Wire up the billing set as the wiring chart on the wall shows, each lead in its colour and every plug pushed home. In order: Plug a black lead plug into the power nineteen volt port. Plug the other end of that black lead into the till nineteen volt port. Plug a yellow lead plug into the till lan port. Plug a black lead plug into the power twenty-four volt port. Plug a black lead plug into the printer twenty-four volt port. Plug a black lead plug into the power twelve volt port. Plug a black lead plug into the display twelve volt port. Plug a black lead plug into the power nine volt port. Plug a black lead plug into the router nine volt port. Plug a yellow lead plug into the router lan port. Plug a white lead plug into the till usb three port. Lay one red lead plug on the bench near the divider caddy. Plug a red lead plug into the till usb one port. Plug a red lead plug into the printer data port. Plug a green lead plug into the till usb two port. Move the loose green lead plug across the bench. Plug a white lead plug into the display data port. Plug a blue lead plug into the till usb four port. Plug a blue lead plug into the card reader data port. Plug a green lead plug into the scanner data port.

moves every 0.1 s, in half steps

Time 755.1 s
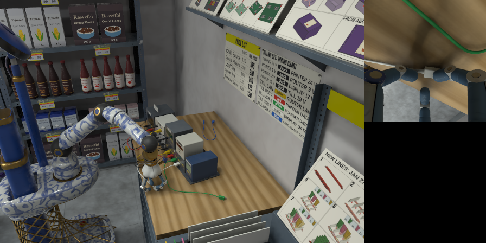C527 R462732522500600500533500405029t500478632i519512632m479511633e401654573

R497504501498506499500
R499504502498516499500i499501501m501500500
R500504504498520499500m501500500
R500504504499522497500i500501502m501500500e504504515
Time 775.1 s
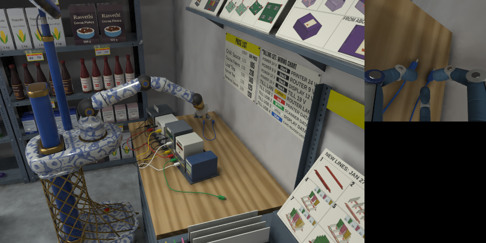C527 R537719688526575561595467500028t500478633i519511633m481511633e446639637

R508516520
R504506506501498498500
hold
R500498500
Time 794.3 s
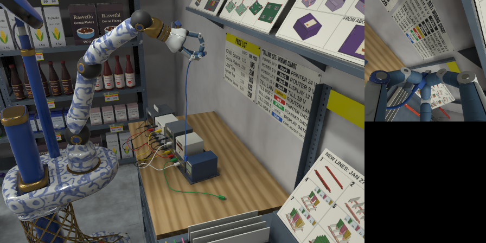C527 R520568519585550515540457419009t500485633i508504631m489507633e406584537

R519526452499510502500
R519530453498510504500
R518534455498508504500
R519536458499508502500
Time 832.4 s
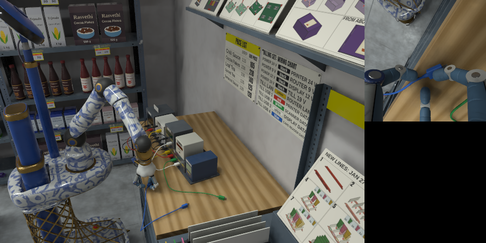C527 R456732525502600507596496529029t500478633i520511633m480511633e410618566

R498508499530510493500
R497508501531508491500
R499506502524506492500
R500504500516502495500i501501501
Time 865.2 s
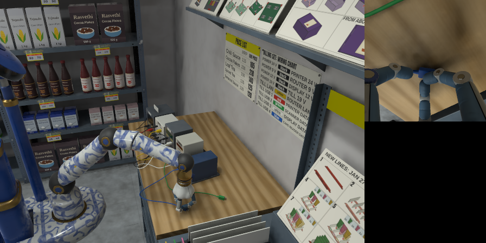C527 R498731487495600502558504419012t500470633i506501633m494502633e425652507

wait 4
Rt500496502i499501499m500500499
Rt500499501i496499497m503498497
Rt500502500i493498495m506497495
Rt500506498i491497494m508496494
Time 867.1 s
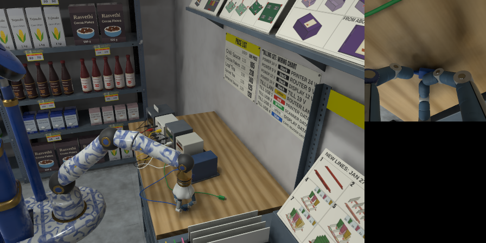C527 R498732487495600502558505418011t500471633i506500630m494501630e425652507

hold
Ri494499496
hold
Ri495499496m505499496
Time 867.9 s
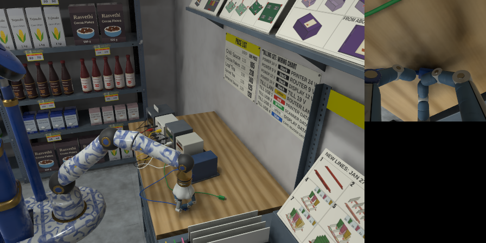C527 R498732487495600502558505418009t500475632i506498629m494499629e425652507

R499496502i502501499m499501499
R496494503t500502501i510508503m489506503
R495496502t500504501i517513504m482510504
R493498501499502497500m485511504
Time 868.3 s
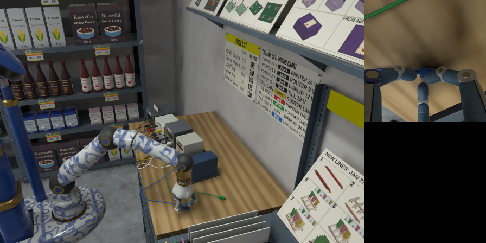C527 R498731487495600502558504418019t500476632i514504631m485504631e424651508

R493498501i508507502m492507502
R494498499499500497500m499504501
R494502499i499502500
R494500499499500497500m502500500
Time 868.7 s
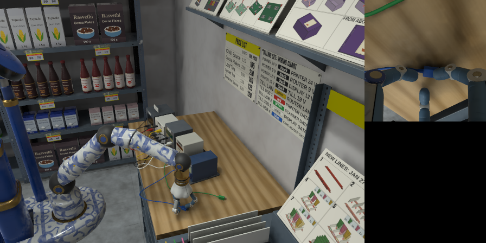C527 R496731487497600501557503418031t500478633i521511633m478511633e422649508

R494500499498500495500i499500500
R493500501498500495500i499500500
R493500501m501500500
R494500499i499500500
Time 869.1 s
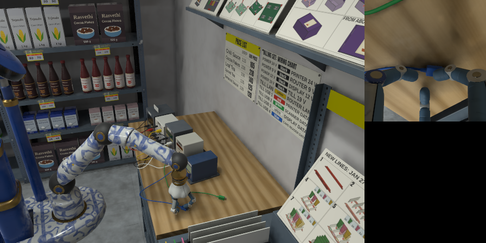C527 R495731487500600500557500418029t500478633i520511632m480511632e419647509

R497500501498508499500
R498502504498518499500i499500500m501500500
R498502504499522497500i499500500
R501500503499522497500
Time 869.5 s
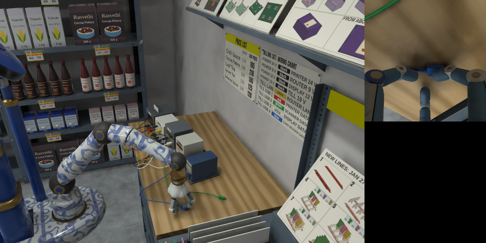C527 R494732488501600499548499412028t500479633i519511632m481511632e418646510

R500500504498522495500
R500502504497522492500
R500502504497522492500
R500502504497522492500
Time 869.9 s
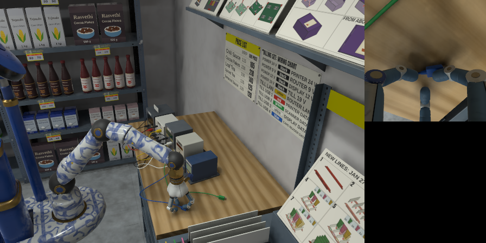C527 R495732489506600497532495405027t500479633i519511632m481511632e416644513

R501502503495520491500
R501502503495520488500i501500501
R502504505495520487500
R500504504495520487500
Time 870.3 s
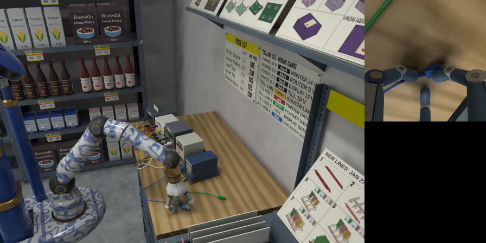C527 R495732489514599492516490402027t500479633i518511632m481511632e413642516

R501504503495518487500i501500502
R503504504495518487500
R503506504494518484500
R503506504494518484500
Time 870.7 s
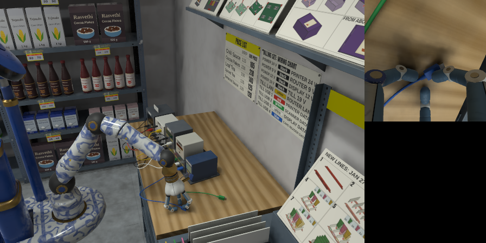C527 R496733490524596486501486401026t500479633i517510631m481511632e409640519

R501504503496510489500i503501503
Ri503501503
hold
Ri503501503
hold
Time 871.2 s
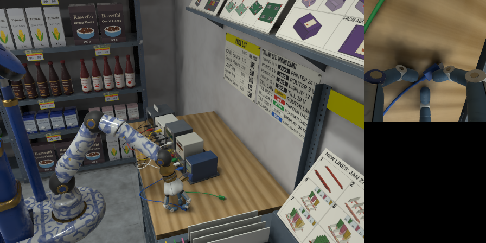C527 R496733490528595483495484401027t500479633i518511632m481511632e408639521

R503502499498500499500i503501503
R505500498496500494500
R507500499496500494500i503501502
R510500498
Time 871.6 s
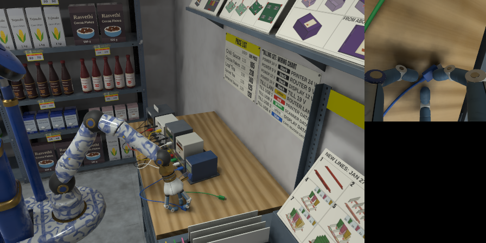C527 R497733490531593482495482402028t500479633i520511634m481511632e407639522

R509502500
hold
Ri501500500
hold
Rt500502500i497498499m502499500
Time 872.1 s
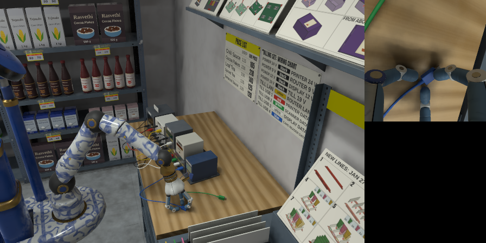C527 R498733490531593481495482402029t500479633i520512634m481511632e408639522

R500500500495500496500t500505500i495497499m504498500
R497500501493500488500i495497499
R496500505490500484500t500504500i495497499m504498500
R496500503489500481500t500503500i495498500m504498500
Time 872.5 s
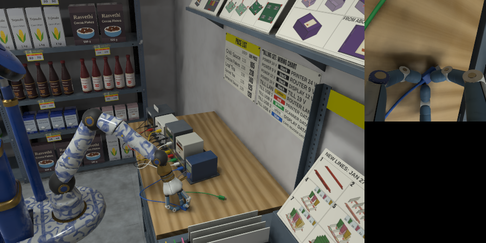C527 R498733490540589476493477403017t500484633i515508632m485509632e405638524

R497502501486500478500t500503500i496498500m504498500
R496502500484500474500t500504500i496498500m504497500
R496504503485500477500t500504500i496497500m504497500
R496504503488500483500t500504500i496497500m504497500
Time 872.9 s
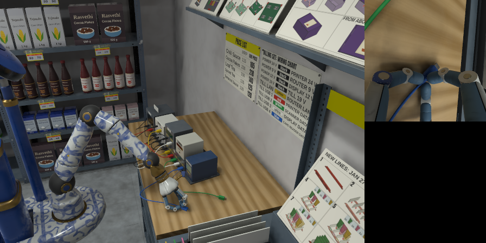C527 R497732490554578468489469406007t500489632i510506633m491507632e400637531

R498504499494500490500t500504500i496497500m503497500
Rt500499500i495498500m499499500
R501506498t500501499i497499498m502498498
Rt500504497i495498496m505496496
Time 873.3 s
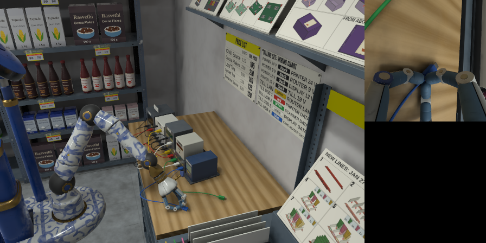C527 R497732490557575467488468406005t500489633i508504633m491506633e399638534

Rt500506496i494497494m507495494
Ri494497495
Rt500506496i494496496m507494494
Rt500508495i491495494m511492491
Rt500509494i491495493
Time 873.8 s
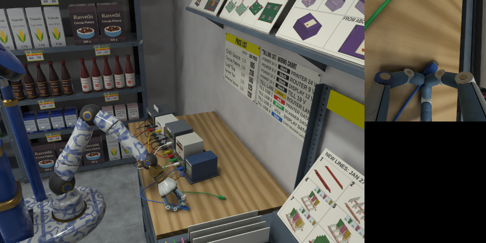C527 R497732490556576467488468406001t500491632i506503630m493507632e399638534

Rm511491490
Ri491495493
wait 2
R500492500
R497478501
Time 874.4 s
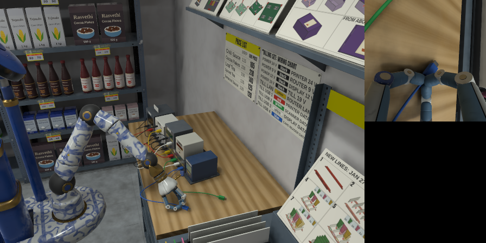C527 R497731491556576467488468406001t500491632i505503630m492507632e399637534

R490466506498494499500t500508495i492496495m510492492
R486462515498488499500t500506496i494497496m508493493
R481466522500482500500
R475474528500474500500t500507496
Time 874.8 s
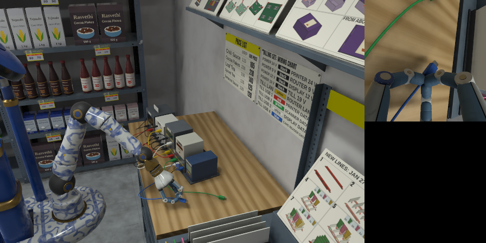C527 R493723495560575473498467406001t500491632i505503630m492506633e391633531

R472478531500470500500t500507495i493496495m509493492
R469480536500466500500t500508494i492495494m510492491
R470484539500464500500t500509494i491495493m512491490
R472486540500464500500i490494492
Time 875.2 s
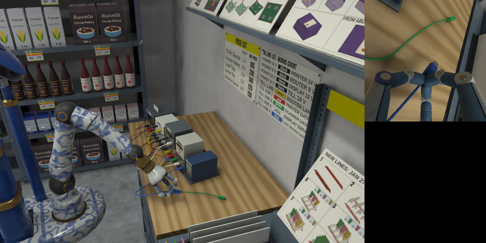C527 R487719503566575489523466409001t500491633i505503630m493506633e380627518

R477488542500464500500t500510493
R484490546503462499500
R492494552503462499500
R501496556501462498500
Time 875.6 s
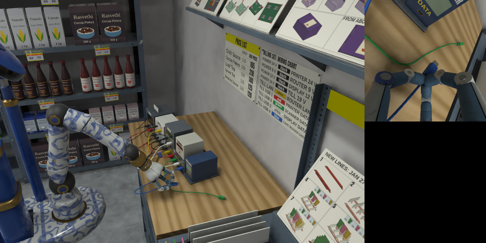C527 R484718514567574507546466418001t500491633i505503631m493506633e375625510

R506500561501462498500
R508502557504464497500
R512506553504466497500
R516512550503470499500
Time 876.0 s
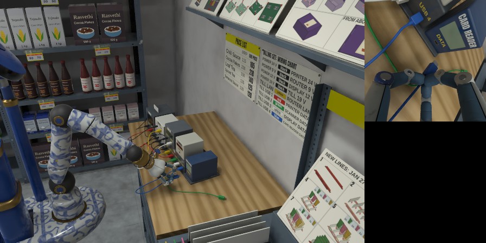C527 R486719525564573522563465431001t500491633i505503631m493506633e379626510

R519520543503478499500
R524526534503486499500
R522526524
R517522515
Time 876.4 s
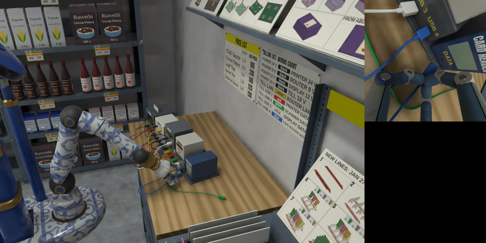C527 R491725533561573530571466438001t500491633i505503631m493506633e388628511

R508512506t500508494i492495494m511492491
Rt500507495i493496495m509493492
hold
hold
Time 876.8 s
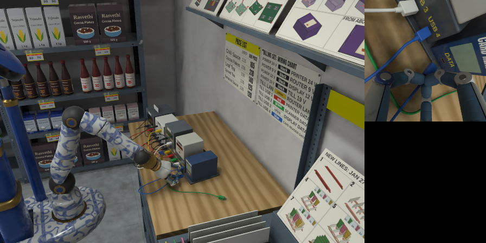C527 R491726534561573530571466438001t500491633i505503631m493506633e390629511

R507500499503508504500i494496496m509493493
R513500500507516508500t500506496i494497496m508493493
R515500501511518510500m508494494
R513500502509518509500i495497497m507494494
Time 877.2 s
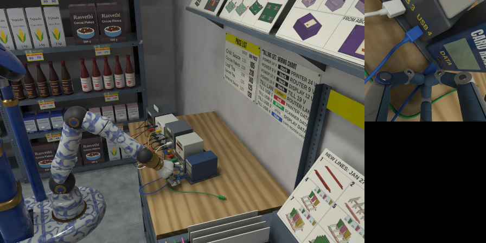C527 R494726533560575528565474429001t500491633i505503631m493506633e391630512

R510500503505512504500
R508500502502504501500
hold
hold
hold
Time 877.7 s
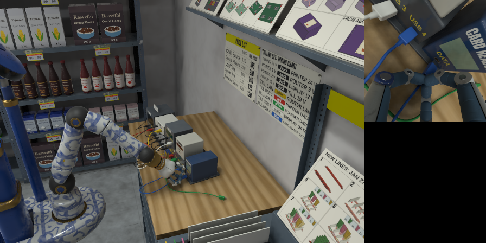C527 R496727534560575527563476426001t500491633i505503631m493506633e393630514

R501498503501500498500
R500496504501502498500
hold
hold
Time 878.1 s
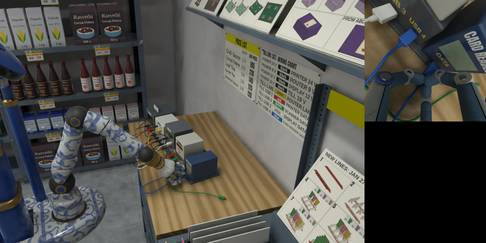C527 R495726534561575527562476426001t500491633i505503631m493506633e392630513

hold
hold
R502500501
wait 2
R499498502
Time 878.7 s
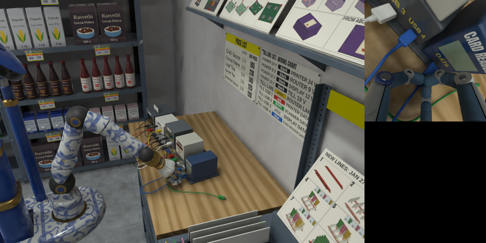C527 R496726534561575526562475426001t500491633i505503631m493506633e392630514

hold
R500500500
hold
R501500498
R501498498
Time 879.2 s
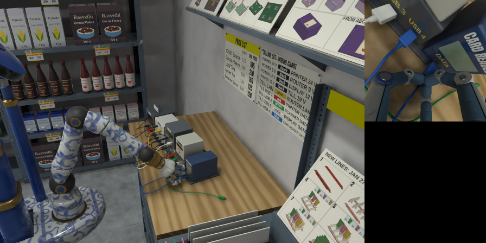C527 R496726534561575526562475426001t500491633i505503631m493506633e392630514

hold
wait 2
R502500501
hold
R504500502
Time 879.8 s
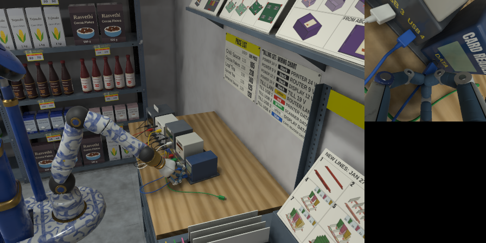C527 R496726534561575526562475426001t500491633i505503631m493506633e393630514

R505500503
R505500503
R507500504
Rt500507496i494497496m508493493
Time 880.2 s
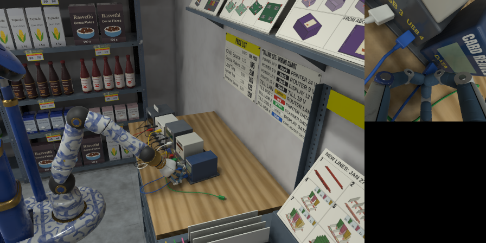C527 R497726535561575526562475426001t500491633i505503631m492506633e393631514

Rt500508495i493496495m509493492
hold
hold
R508498502t500509494i492496494m511492491
R510498503
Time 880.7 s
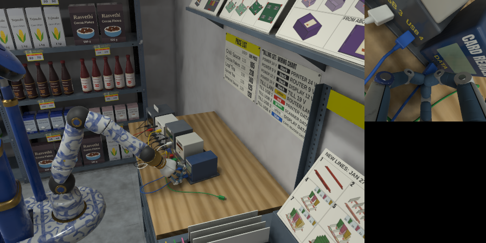C527 R497726535561575526562476426001t500491633i505503631m492506633e394631514

R511500505i492495494
R513500506
R513500506
R513502506
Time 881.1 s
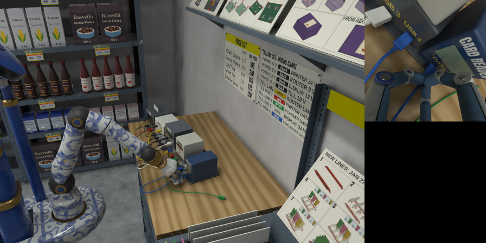C527 R498726535561575526562475426001t500490633i505502630m492505633e394631515

R513502506
R513502506
R509500504
hold
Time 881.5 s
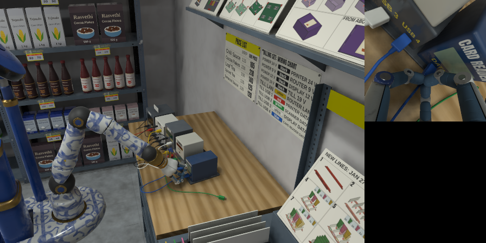C527 R499726536561575526562476426001t500490633i505502630m492505633e395631515

hold
R504500502i492496494
R500500500t500505495i496498496m507495493
R498500499t500498498i504503500m499500497
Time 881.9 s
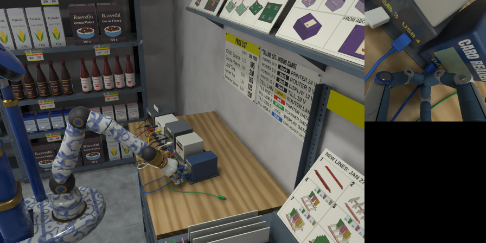C527 R499726536561575526562475426001t500490633i505502631m492505633e395631515

R498500499t500493500i510506502m494503499
R498500499t500492500m492503500
R498500499t500494501i507504502m493503501
R496494498m497502501
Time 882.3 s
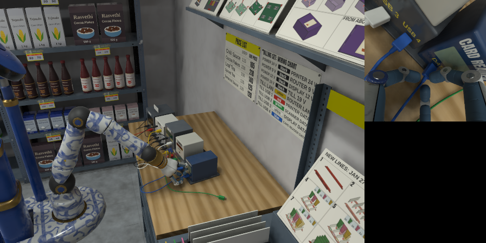C527 R498726536561574527562475426018t500483632i514508632m485508632e394631515

R495486497
R492476498494500504500
R490468497488498507500
R484458492482500509500
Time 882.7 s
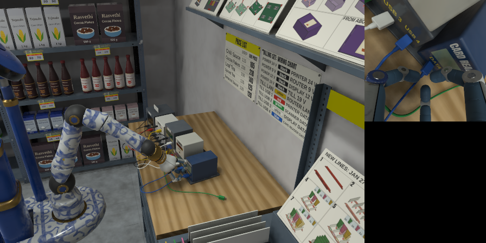C527 R496720535559578523564473428020t500482633i515509633m484509633e390630517

R479456488482500509500m500499500
R487470491
R495490496496502503500
hold
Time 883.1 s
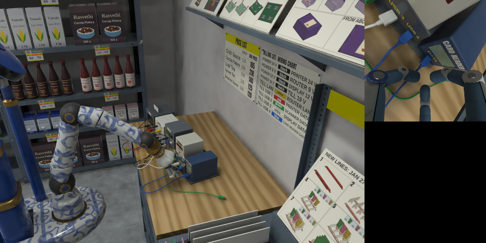C527 R494715533556581517564471429020t500482633i515509633m484509633e385628518

hold
R469500485
R441500471
R429498463
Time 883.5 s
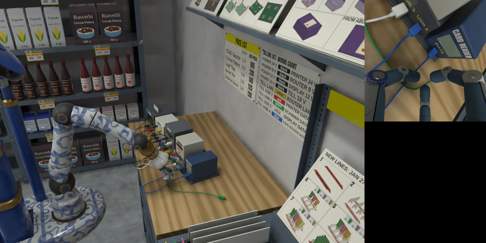C527 R485715529556581517564470429020t500482633i515509633m484509633e380626515

R434500466
R459500480
hold
hold
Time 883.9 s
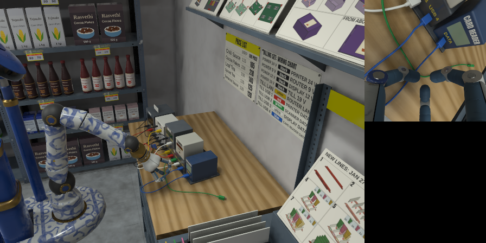C527 R478715526556581517564471429020t500482633i515509633m484508633e371625509

hold
B500499500
B502493500
B507482500
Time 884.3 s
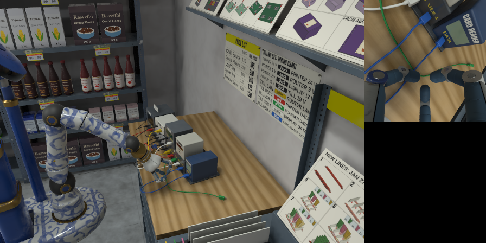C527 R479715524556581517564470429020t500482633i515509633m484508633e373625508

B512470500
B516460500
B519452500
B521447500
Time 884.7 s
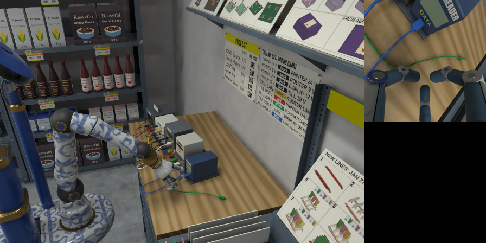C527 R494715510556581517564471429020t500482633i515509633m484508633e386625496

B523443500
B523443500
R500500500 B521447501
B519454501
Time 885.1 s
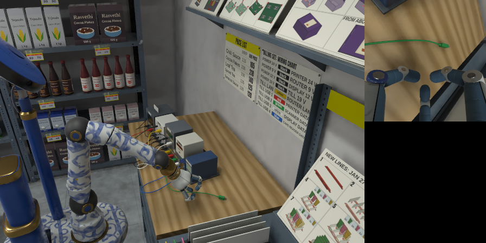C527 R514715493556581517564471429020t500482633i515509633m484508633e405625478

B516462500
B511473500
B505485500
hold
